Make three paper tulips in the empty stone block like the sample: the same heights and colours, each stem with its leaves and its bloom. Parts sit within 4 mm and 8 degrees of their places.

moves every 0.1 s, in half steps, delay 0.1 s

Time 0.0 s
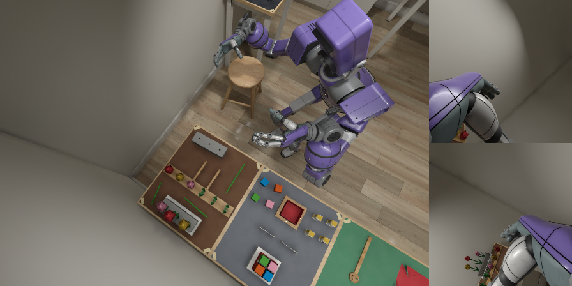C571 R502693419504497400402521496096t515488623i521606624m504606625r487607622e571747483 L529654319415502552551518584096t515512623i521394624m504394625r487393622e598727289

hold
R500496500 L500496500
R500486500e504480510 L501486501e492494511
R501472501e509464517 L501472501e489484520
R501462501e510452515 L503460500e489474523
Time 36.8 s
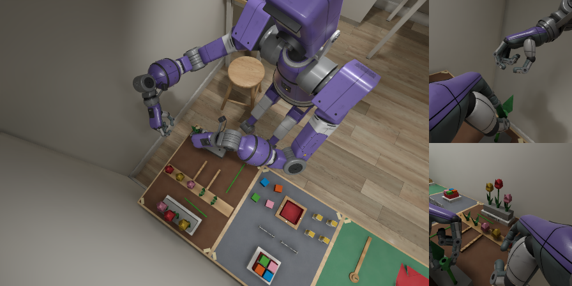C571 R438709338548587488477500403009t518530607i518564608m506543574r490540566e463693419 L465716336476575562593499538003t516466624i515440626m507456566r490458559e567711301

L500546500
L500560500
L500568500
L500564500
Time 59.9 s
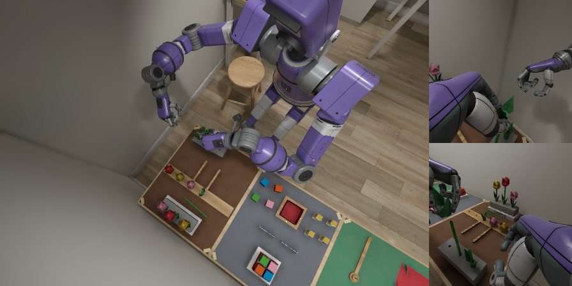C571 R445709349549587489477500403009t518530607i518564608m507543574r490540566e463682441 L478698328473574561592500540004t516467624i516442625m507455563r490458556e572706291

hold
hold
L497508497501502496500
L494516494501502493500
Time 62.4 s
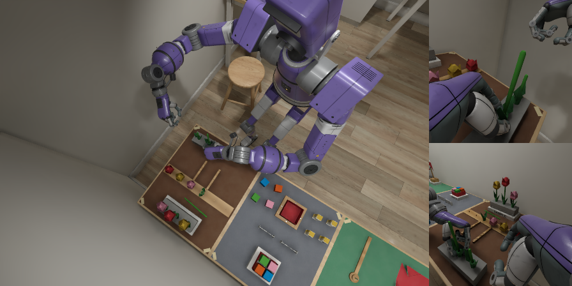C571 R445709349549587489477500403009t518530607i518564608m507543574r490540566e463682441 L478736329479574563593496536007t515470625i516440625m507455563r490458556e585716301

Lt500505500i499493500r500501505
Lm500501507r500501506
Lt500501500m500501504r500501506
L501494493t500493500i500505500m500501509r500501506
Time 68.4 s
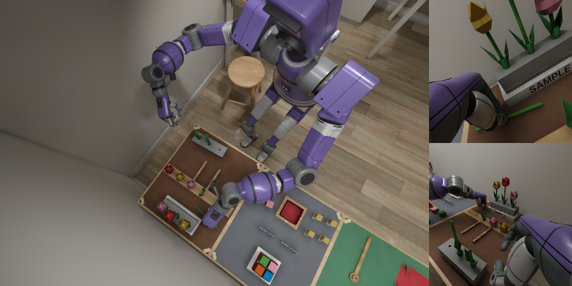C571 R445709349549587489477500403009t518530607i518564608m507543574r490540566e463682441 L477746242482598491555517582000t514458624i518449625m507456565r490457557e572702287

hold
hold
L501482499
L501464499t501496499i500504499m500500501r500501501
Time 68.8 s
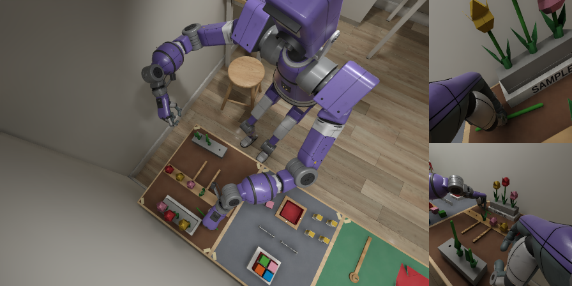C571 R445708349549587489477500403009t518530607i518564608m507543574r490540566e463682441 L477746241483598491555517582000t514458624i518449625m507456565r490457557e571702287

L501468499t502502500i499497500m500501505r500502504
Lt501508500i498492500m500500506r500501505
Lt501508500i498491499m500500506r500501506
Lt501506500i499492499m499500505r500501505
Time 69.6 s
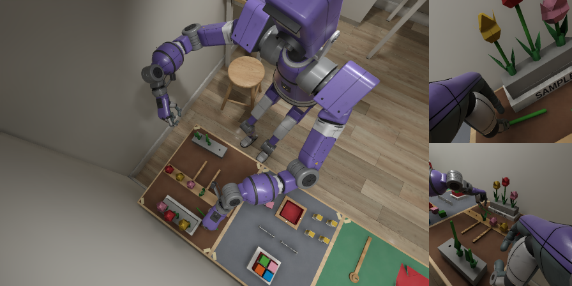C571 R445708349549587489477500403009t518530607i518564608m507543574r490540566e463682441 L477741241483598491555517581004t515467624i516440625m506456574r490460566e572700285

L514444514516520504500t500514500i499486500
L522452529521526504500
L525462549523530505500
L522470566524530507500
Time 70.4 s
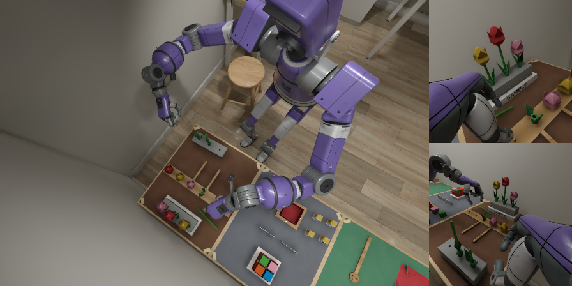C571 R445709349549587489477500403009t518530607i518564608m507543574r490540566e463682441 L483725261479595523579503561027t515482624i515424625m506456575r490460566e584697279

L487490605524532504500
L484492605524530504500
L480496604523530505500e479510513
L479496599523532505500
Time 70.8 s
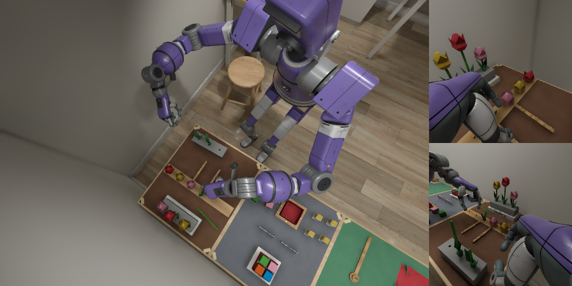C571 R445709349549587489477500403009t518530607i518564608m507543574r490540566e463682441 L481723283484589543591497542027t515482624i515424625m506456575r490460566e583699281

L480500595523532505500
L486504584523530505500
L488510575523530505500
L490512568521532507500
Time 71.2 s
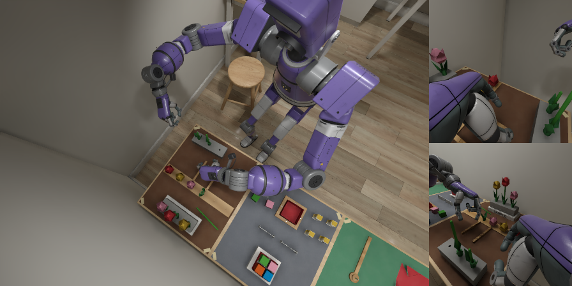C571 R445709349549587489477500403009t518530607i518564608m507543574r490540566e463682441 L477722304492580559598495520027t515482624i515424625m506456575r490460566e577702285

L494520555521532507500
L496524547521530507500
L498516525513518504500
L500506508
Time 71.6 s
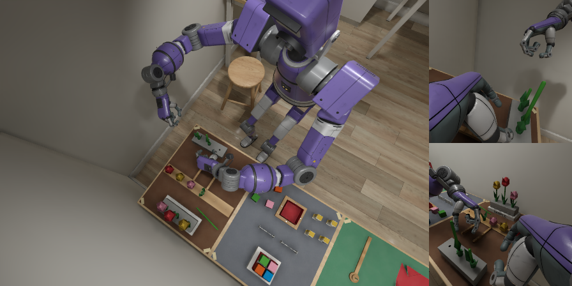C571 R445709349549587489477500403009t518530607i518564608m507543574r490540566e463682441 L476726317503570571600499496027t515482624i515424625m506456575r490460566e571705290

L500500500
hold
L500502503t500497500i500502500
L502514513t500495500i500504500
L503528528
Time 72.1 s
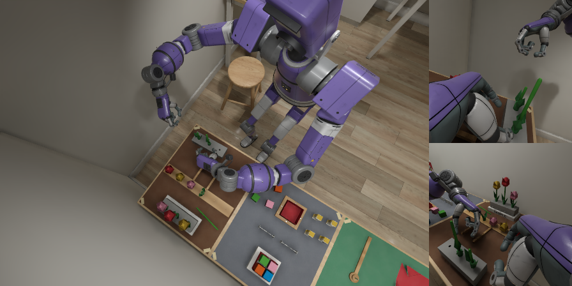C571 R445709349549587489477500403009t518530607i518564608m507543574r490540566e463682441 L476726318505569573600500494027t515482624i515424625m506456575r490460566e570705291

L503536537t500496500i500504500
L502536538t500497500i500504500
L502532533t500497500
L502526527t500497500i500504500
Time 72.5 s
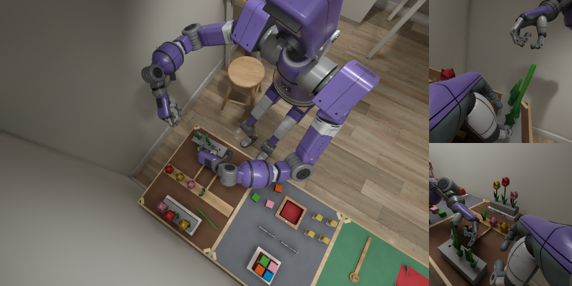C571 R445709349549587489477500403009t518530607i518564608m507543574r490540566e463682441 L477733324505569573600499494019t515477624i515429625m506456574r490460566e572709294

L502516516t500497500i500504500
L500504506t500497500
L500500500t500497500i500504500
Lt500497500i500504500
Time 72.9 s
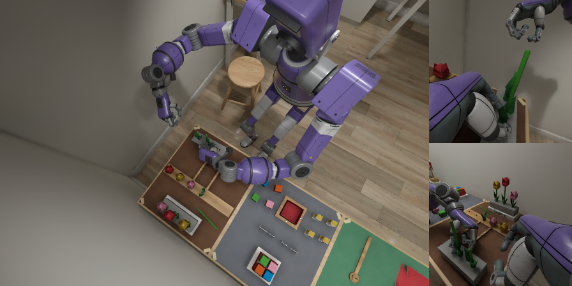C571 R445709349549587489477500403009t518530607i518564608m507543574r490540566e463682441 L477736328505569572600500494014t515474624i515433625m506456574r490460566e572710296

Lt500496500i500504500
Li500504500
Lt499496500i500504500
Lt499497500i500504500
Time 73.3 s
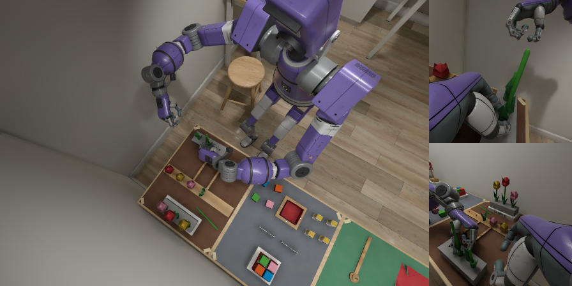C571 R445709349549587489477500403009t518530607i518564608m507543574r490540566e463682441 L477736328505569573600499494008t516470624i516437625m506456574r490460566e572710296

Lt499496500i500504500
Lt500501500i500501500
Lt501496499i501504499m500500499
Lt501491497i501508497m500500497r500500497
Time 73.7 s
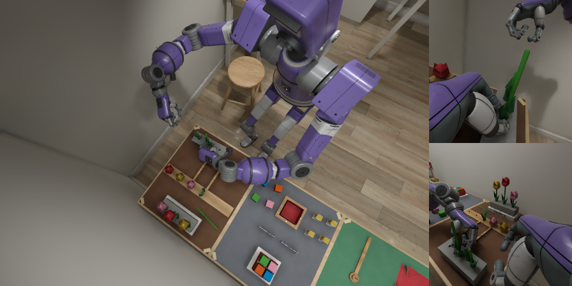C571 R445709349549587489477500403009t518530607i518564608m507543574r490540566e463682441 L477736328505569573600499494005t515468625i515440626m506456574r490460566e572710296

Lt501488496i501510496
Lm500500497r500500497
Lt501489497i502510497m500500497r500500497
Lm500500497
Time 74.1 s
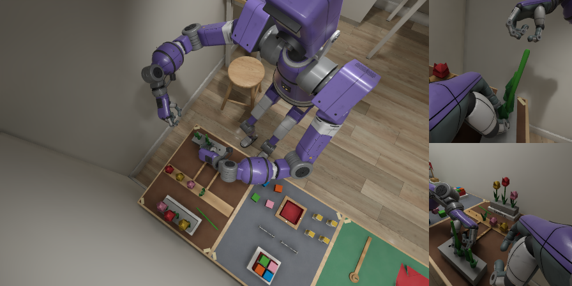C571 R445709349549587489477500403009t518530607i518564608m507543574r490540566e463682441 L477736328505569572600499494003t515467624i516441625m506456572r490460563e572710296

Lm500500497r500500497
Lm500500497r500499497
L501500501500494500500
L503500500499482501500m500500497r500499498
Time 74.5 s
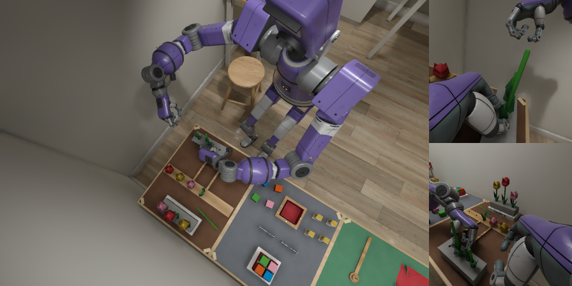C571 R445709349549587489477500403009t518530607i518564608m507543574r490540566e463682441 L477736328505569572600499494003t515467624i516441625m506456568r490460559e572710296

L504500501499474501500
L507498501499472501500m500500497r500499498
L507500501499472501500
L504500501499470501500
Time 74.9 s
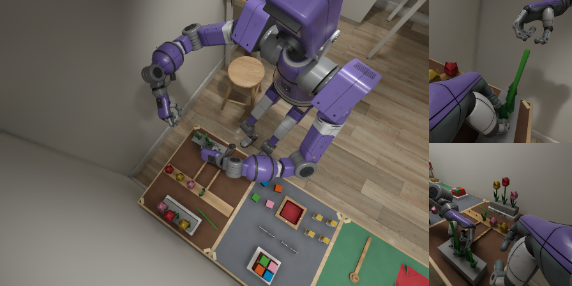C571 R445708349549587489477500403009t518530607i518564608m507543574r490540566e463682441 L478736328493569572600500509003t515467624i516441625m506456565r490458557e579713298

L504500501499470501500m500499498r500499499
L506498503497470500500
L506498503497476500500
hold
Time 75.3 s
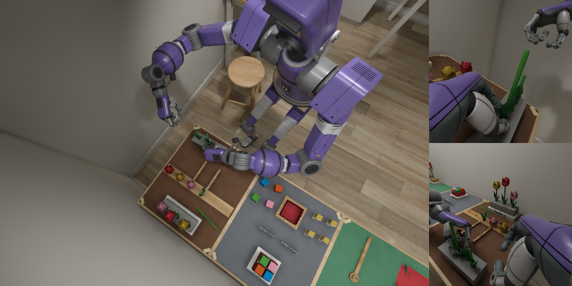C571 R445709349549587489477500403009t518530607i518564608m507543574r490540566e463682441 L478736328478570567595501530004t515467624i516441625m506455563r490457556e586716302

hold
hold
L500502500t501494498i501506498
L500502500t500499500i500501500
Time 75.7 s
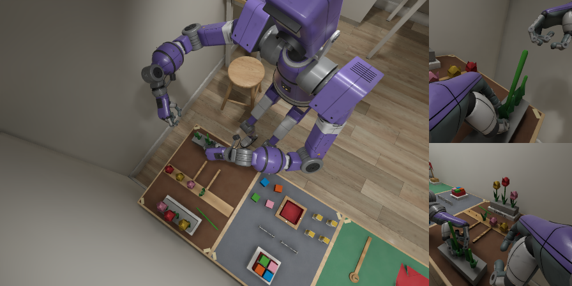C571 R445709349549587489477500403009t518530607i518564608m507543574r490540566e463682441 L478736328474571566594501535004t515467624i516441625m506455562r490457555e587717303

Lt500501500i500499500
Lt500502500i500498500
Lt500502500i500498500
Lt500502500i500497500
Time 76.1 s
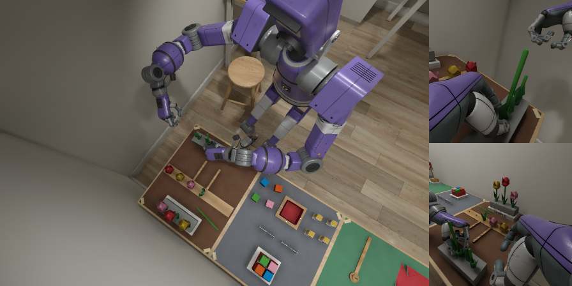C571 R445709349549587489477500403009t518530607i518564608m507543574r490540566e463682441 L478736328474571566594501535007t515469624i516439625m506455562r490457555e587717303

Lt500505500i499494500m500500502r500501503
Lt500505500m500502507r500503506
Li499496500m500501508r500503507
Lm500501507r500502506
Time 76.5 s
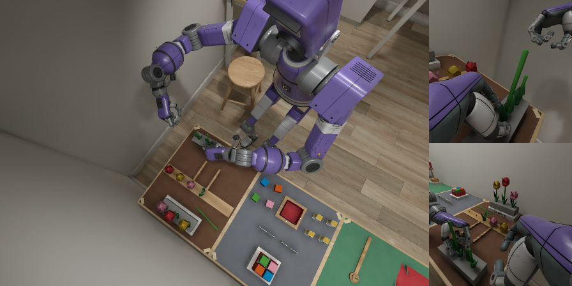C571 R445709349549587489477500403009t518530607i518564608m507543574r490540566e463682441 L478736328474571566594501535013t515473624i516434625m506455565r490458558e587717303

L501492493m500500505r500500505
L508480480m500501503
L512468470m500500502
L515464467m500500502
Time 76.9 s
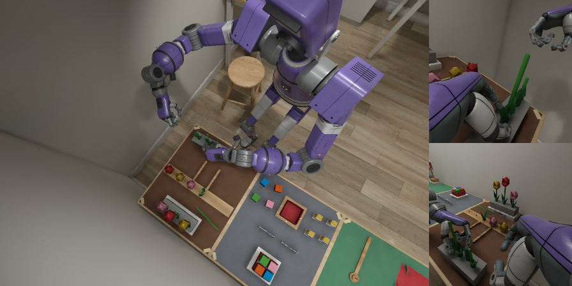C571 R445709349549587489477500403009t518530607i518564608m507543574r490540566e463682441 L479734327474571566594501535015t515474624i515432626m506457572r490460565e588717302

L510472473
L504484487
L501498499
hold
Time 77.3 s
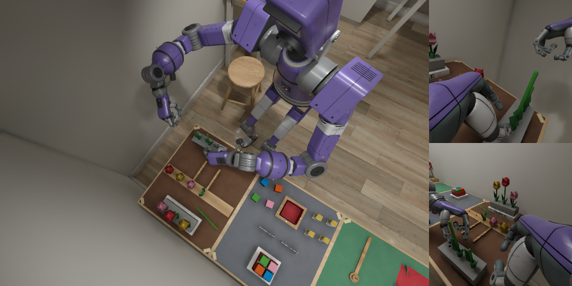C571 R445709349549587489477500403009t518530607i518564608m507543574r490540566e463682441 L481729321474571566594501535015t515474624i515432626m506457574r490460566e589714298

hold
L500500500t500501500i499498500
Lt500509502i499489502
Lt500522502i499477501
Lt500532499i500471499
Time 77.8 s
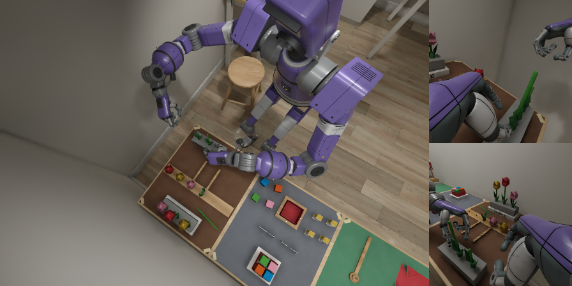C571 R445709349549587489477500403009t518530607i518564608m507543574r490540566e463682441 L481729322474571566594501535023t515479625i515425627m506457574r490460566e589714298

Lt500529497i501474496
Li501484497
hold
hold
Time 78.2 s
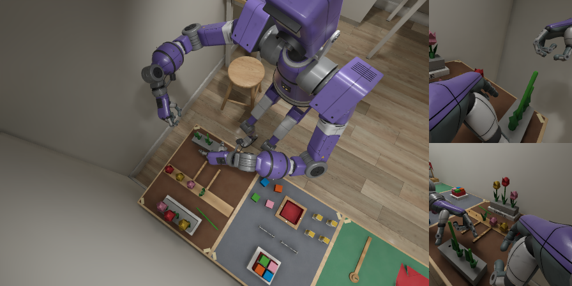C571 R445709349549587489477500403009t518530607i518564608m507543574r490540566e463682441 L481729322474571566594501535070t515511623i515395624m506457574r490460566e589714298

hold
L507502473490490504500t500490501i500505501
L515504442480480509500t500485502i500511502
L519504418476476507500t500485499i500511501
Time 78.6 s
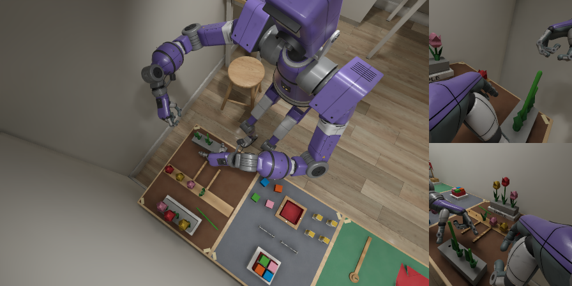C571 R445709349549587489477500403009t518530607i518564608m507543574r490540566e463682441 L482729318470573561592505539065t515507624i515398625m506457574r490460566e590714298

L517504405473476505500t500489494i500513496
L514504397475476503500t500489487i500512491
L513504395477476500500t501489484i500512484
L510506395480476495500t501491488i501511486
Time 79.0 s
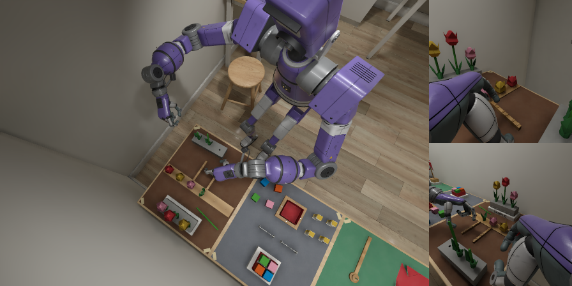C571 R445709349549587489477500403009t518530607i518564608m507543574r490540566e463682441 L484730297459581541584516552038t515489616i515416619m506457574r490460566e597713296

L507506392482478493500t501489493i501510491
L504508395483480492500t501490497i501510497
L503510391484480490500t501488499i501510500e487482473
L500514397487482487500t501492500i501510500
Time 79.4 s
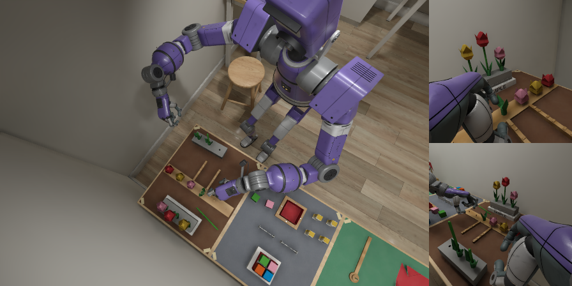C571 R445709349549587489477500403009t518530607i518564608m507543574r490540566e463682441 L486732274458587524576519562019t517477606i517429608m506457574r490460566e598711293

L497516397488482486500i501505500
L494518397488484483500t501497500i501504500
L493524395491486480500t499505499i500502499
L490530398494488477500t500503499i501505499m500500498r500500499
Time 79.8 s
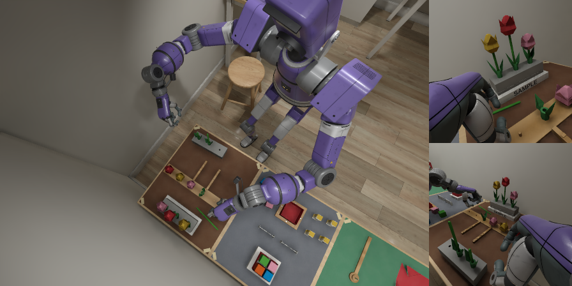C571 R445708349549587489477500403009t518530607i518564608m507543574r490540566e463682441 L485736252465593512570517569008t518470607i518436608m506457574r490460566e591706287

L490536404497492475500t500499500i500501500m500499500r500500501
L492544425501496473500
L495546451505500474500t500496500m500500501r500500501
L497530477t500499499i500502499r500500499
